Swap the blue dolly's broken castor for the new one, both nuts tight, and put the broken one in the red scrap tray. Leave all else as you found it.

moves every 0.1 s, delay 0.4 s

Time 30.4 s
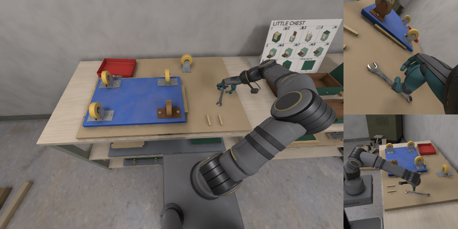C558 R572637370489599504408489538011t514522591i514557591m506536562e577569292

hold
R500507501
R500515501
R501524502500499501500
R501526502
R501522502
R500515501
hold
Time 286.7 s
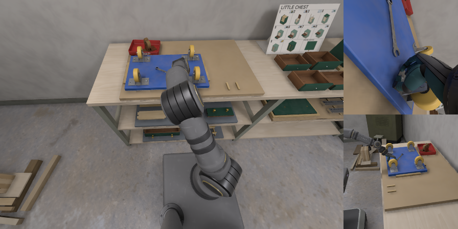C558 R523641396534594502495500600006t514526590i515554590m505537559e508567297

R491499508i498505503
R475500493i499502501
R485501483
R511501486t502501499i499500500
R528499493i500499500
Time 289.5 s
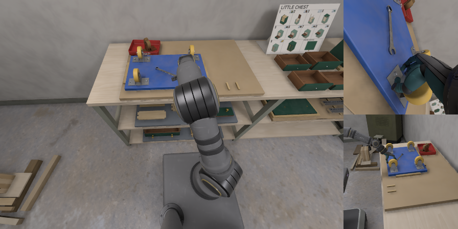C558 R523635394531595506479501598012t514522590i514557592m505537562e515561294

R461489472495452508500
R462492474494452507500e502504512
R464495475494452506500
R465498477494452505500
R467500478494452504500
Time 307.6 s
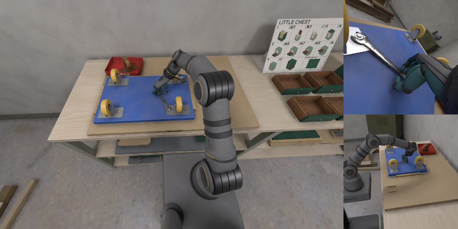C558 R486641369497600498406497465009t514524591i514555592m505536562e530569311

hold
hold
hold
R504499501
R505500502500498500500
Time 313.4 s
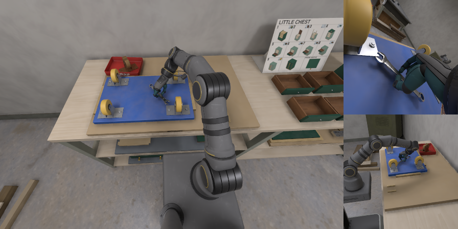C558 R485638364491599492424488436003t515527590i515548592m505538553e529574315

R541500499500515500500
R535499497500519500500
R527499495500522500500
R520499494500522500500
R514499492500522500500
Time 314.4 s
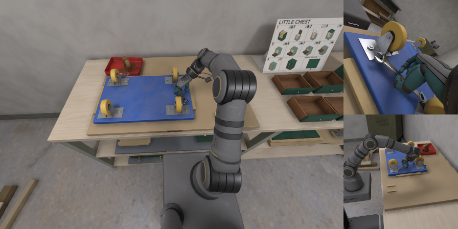C558 R513637365489599495409488460003t515527590i515548592m505538553e541567309

hold
hold
hold
hold
hold
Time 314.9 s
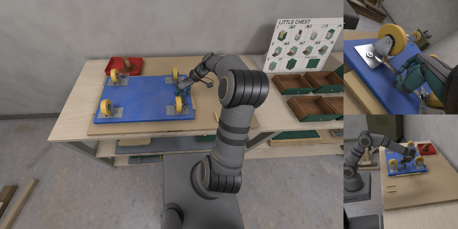C558 R514637363489599497404488475003t515527590i515548592m505538553e542561302

R500502500e496500501
R500505500
R500508499
R500509499
R501508499
R501505499
R501503499
hold
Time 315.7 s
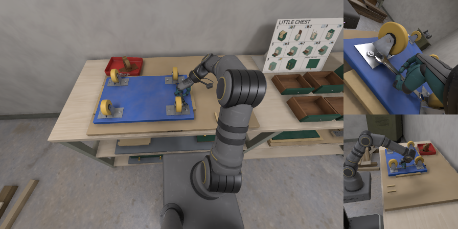C558 R514638363489599497404488475003t515527590i515548592m505538553e541561303

hold
hold
hold
hold
R501499500500498499500
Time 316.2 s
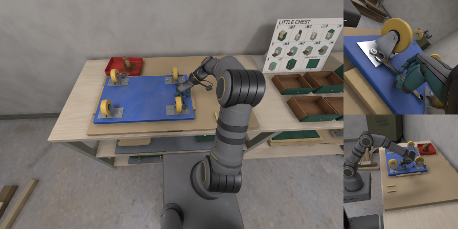C558 R514641362489599497404488475003t515527590i515548592m505538553e541562304

R501499499
R502499498
hold
R502500498
R502500497
R502500496
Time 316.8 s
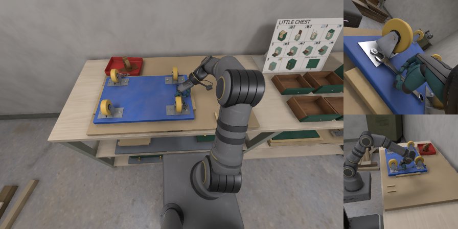C558 R514641362490599497404489474003t515527590i515548592m505538553e541562304

R503499495
R503499495
R503499495
R503500494
R503500495
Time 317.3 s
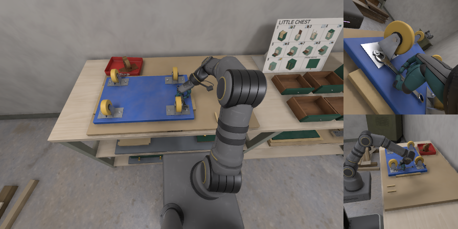C558 R514641361490599497404489474003t515527590i515548592m505538553e541561303

R500499500
hold
hold
hold
R500500501
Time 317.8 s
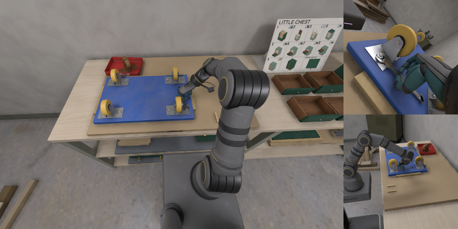C558 R516641359490599497404489474003t514527591i515548592m505538553e541560301

hold
hold
R501500500
R501500499
R502500497t502504498i501496497
R502500496
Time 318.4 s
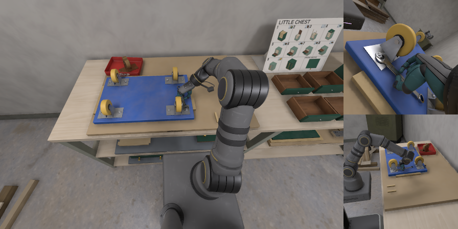C558 R515641359490599497404489474003t514527591i515548592m505538553e541561302

R503500496
hold
hold
hold
hold
hold
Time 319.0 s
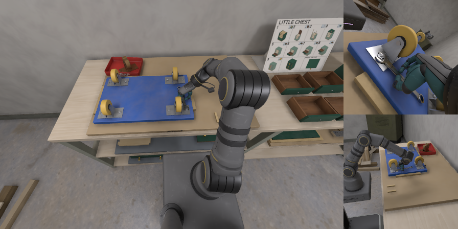C558 R516641358490599497404489474004t515526591i516548591m505538553e542560301

hold
Rt501502499i500498499
Rt500500501i500499500
Rt500499500i500501500
Rt500498500i500502500
Rt500497500i500503500
Rt500496500i500504500
Rt500498500i499504500m500499503
Rt500501500i499503500m500499506
R500500503t500501500m500499506
R498501509500501499500t500501500m500500505
R496502519501502497500m500500504
R493502529502502496500
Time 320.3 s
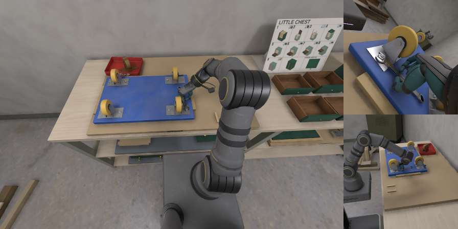C558 R516641358490599497404489474009t515523591i516553591m505537554e542560301

R492502533502501495500
R493501531
R496500522501502497500
R502500513501505499500
R507500506501508499500
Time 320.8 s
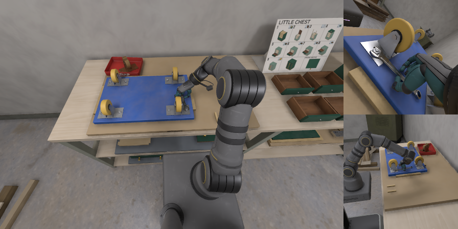C558 R515641363492600498403492475008t515524591i515554592m505536562e541562304

R512500503500512500500
R515499502500514500500
R517499502500516500500
R518500502500516500500
R518500501500516500500
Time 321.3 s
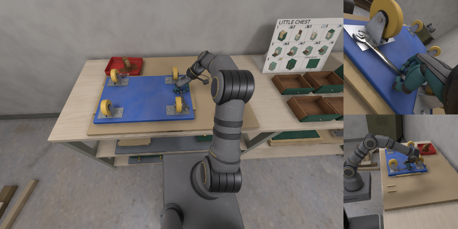C558 R514642372496600499402496479008t515524591i515554592m505536562e540566309

R517500500500515500500
R515500500500512500500
R511500500500508500500i500496499
hold
R504500500500502500500i501494498
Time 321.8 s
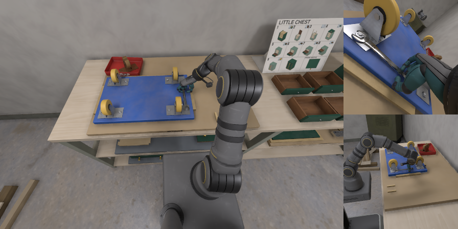C558 R520642373496600500400496502009t515524591i514557592m505536562e542563305

hold
Ri501493498
Ri501493498
R504500501i501493498
R505500500500502500500i501493498
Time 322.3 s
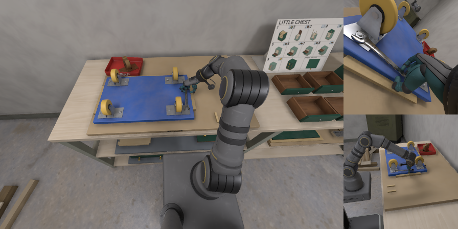C558 R524642373496600500401496513010t515524591i514558592m505536562e543561303

R506500500500503500500
R507500500500504500500i501493498
R507500500500504500500
R507501500500504500500
R507501499500504500500i501493497
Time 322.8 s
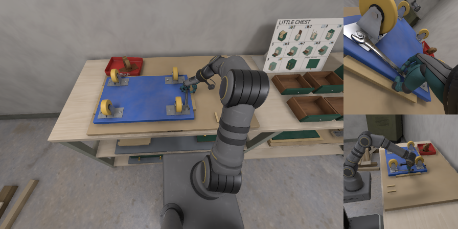C558 R524642373496600500401496514009t515524591i514556592m505536562e543561303

R508501499500504500500
R508501499500504500500
R508500499500503500500
R507500499500503500500
R507501499500504500500
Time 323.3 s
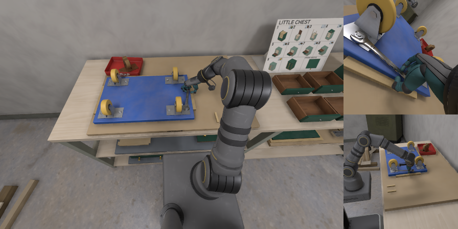C558 R525642373496600501402496520009t515524591i514555592m505536562e543560302

R507501499500504500500
R507501499500504500500
R508500499500503500500
R508500499500504500500
R508501498500504500500
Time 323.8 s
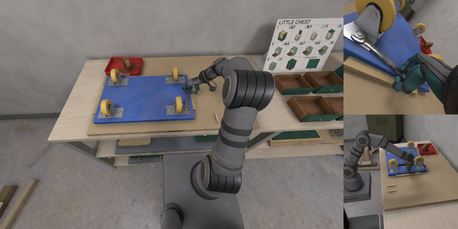C558 R527642372496600501403496525009t515524591i514555592m505536562e544560300

R508501498500504500500
R508501498500504500500i501492498
R508501499500504500500
R507500498500504500500i501492497
R507500498500504500500
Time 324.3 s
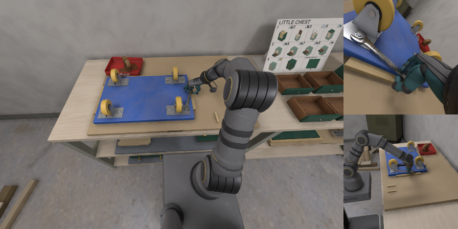C558 R528642372496600501405496530009t515524591i514555592m505536562e544559299

R508500498500503500500
R508501498500503500500
R508501498500504500500
R509501498500504500500
R509501498500504500500i502490496
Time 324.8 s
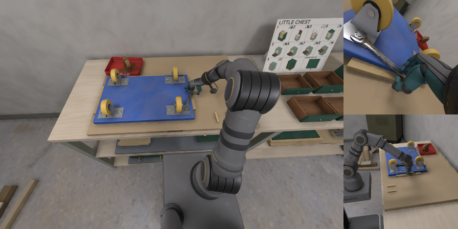C558 R530642371496600501407496536009t515524591i514555592m505536562e544558297

R501500501500500500500i502488495
hold
R500501501500499500500
R503500500i502488495
Ri502489495
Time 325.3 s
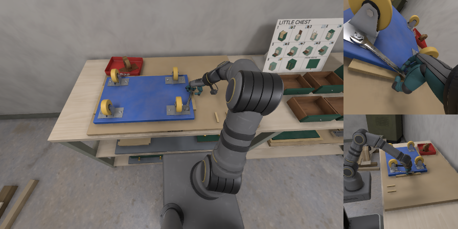C558 R531642371496600501409496541010t515524591i514558593m505536562e544557296

hold
R504500498500501500500
R502501494500500501500
R499500489501497502500
R496500482501494503500
R494500477501492504500
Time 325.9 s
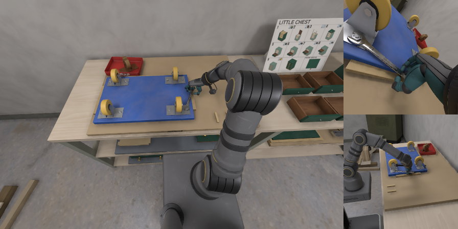C558 R530642371496600501409496540008t515524591i515555592m505536562e544557296

R492500474501491504500
R492500476501492504500i502491495
R493500480501493503500
R496499486501495502500i501494496
R499499491
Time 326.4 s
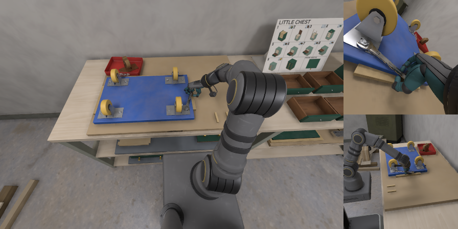C558 R528642367494600502407493536008t515524591i515554591m505536562e544556294

R500499495500498501500i501496497
Ri501496498
R501500499i500497498
Ri500497499
R501500499t500505500i500500501
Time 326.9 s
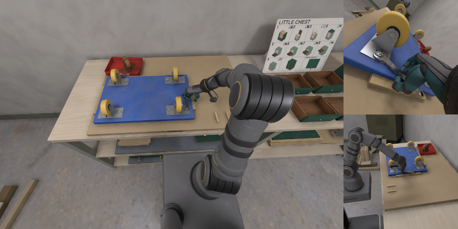C558 R525642360490599503405489528007t514524591i515551590m506536562e543554290

R499499498501498501500i500501501
R498499498i500501501
Rt500503500
R499500500500499500500t500503500
Rt500498500
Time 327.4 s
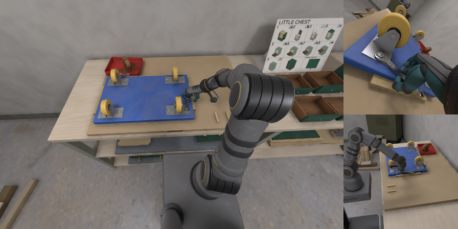C558 R524642359489599503404489527006t514525590i515552591m506536562e543554290

Rt500500499i500498499
Rt501502497i501495498m500500497
hold
Rt500503499i500497499
Rt500503499i500497499m500500497
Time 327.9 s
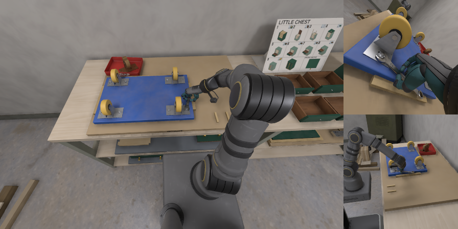C558 R524642359489599503404488526003t514529591i515553592m506536562e543554290

Rt500504499
Ri501496499m500500497
hold
R500500501m500500497
R500500503
R500500506
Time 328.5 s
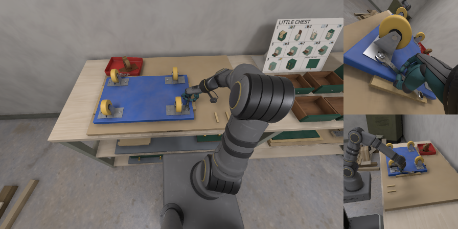C558 R524642359489599503404488525002t515529590i515551591m506536557e543554290

R501499510
R505498513m500501499
R513497515
R525497515
R539497512
R550498511
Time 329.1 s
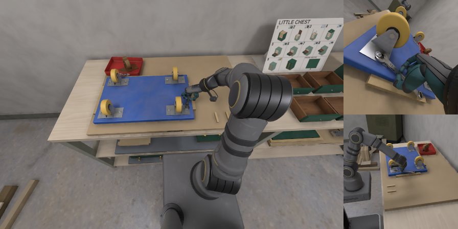C558 R524641361489599503404488525002t515529590i516551591m506536554e543555291

R556500509
R557501509
R556501508
R555500508
R554500508
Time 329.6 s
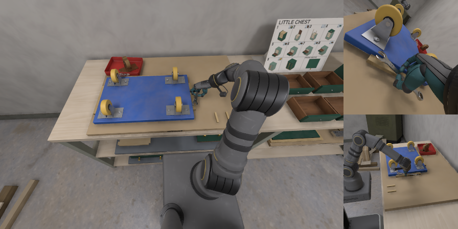C558 R538640366489599503404488525002t515529590i516551592m506537553e547558296

R552500508
R551501508
R550500508
R550500507
R549501507t500504499i500495498
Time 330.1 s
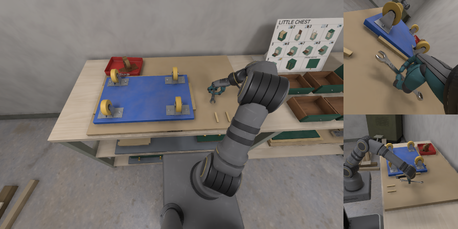C558 R561641370488599503404488525002t515529590i516551592m506537553e556564303

R547504507
R539509506
R524517504
R510520502
R502517501
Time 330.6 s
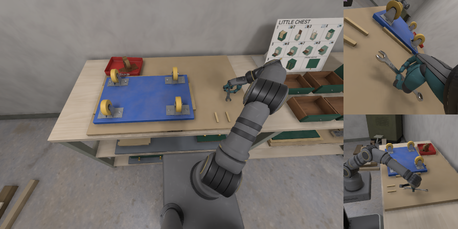C558 R583641373488599503404488525002t515529590i515551592m506537553e566575309

R500510500
hold
hold
hold
Rt500503499i500498499
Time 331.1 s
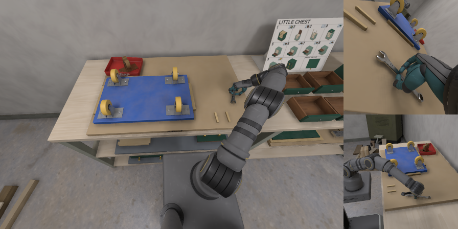C558 R591648375489599503404488525002t515529591i515550592m506537553e573585312

Rt500501500i500499500
Rt500499500i500501500
Rt500498500i500502500
Rt500497500i500503500
Rt500496500i500503500
Rt500496500i500504500m500500502
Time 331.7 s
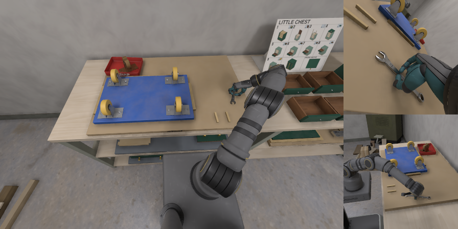C558 R591648374489599503404488525002t515529591i515550592m506537553e573585312

Rm500500505
hold
Rm500500505
Rm500500504
Rm500499504
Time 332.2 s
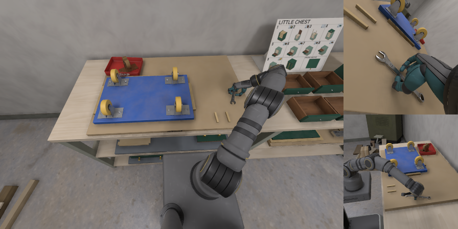C558 R591648374489599503404488525009t515524591i515555592m506537554e573585312

R500498500
R501494500
R501487498500501500500
R502478495500502501500
R503469487501507502500e493475487
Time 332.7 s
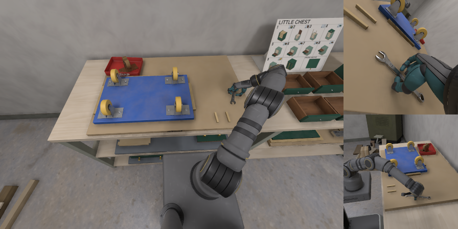C558 R591648374489599503404488525010t515523591i515556592m506537562e573585312

R503462474502514504500e488459475
R503459463503520506500
R502458457503523507500
R503459456503523507500
R502460458503522507500
